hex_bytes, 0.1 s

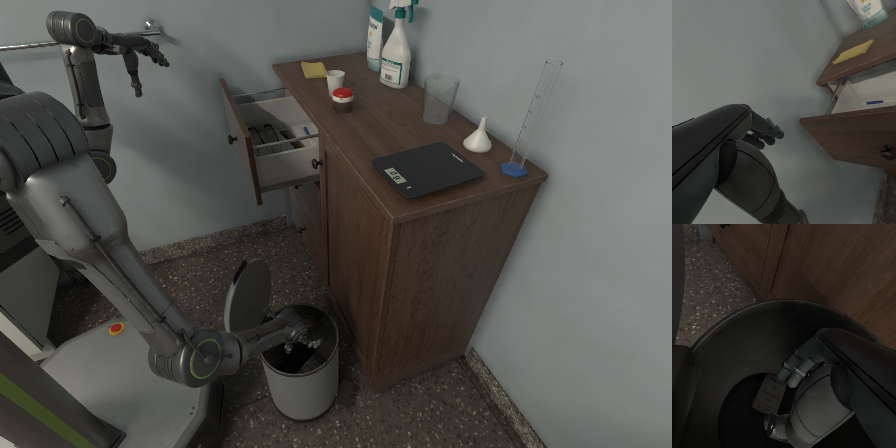R -131 1087 627, -29 95 -7, 61 24 76, 47, tips 18 23 148, 26 88 150, 5 88 149, -15 88 145, -33 90 130. L -551 407 1106, 4 94 32, -34 32 -89, 114, tips 18 13 147, 25 -124 148, 5 -125 149, -15 -125 145, -33 -123 122. Camera 1357, 0 67 74, 100 0 0

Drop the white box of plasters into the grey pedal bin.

81E7C76F080E7F4806977800800800800800800800800800800800800800800800800800800800800800000800800800800800800800800800800800800800800800
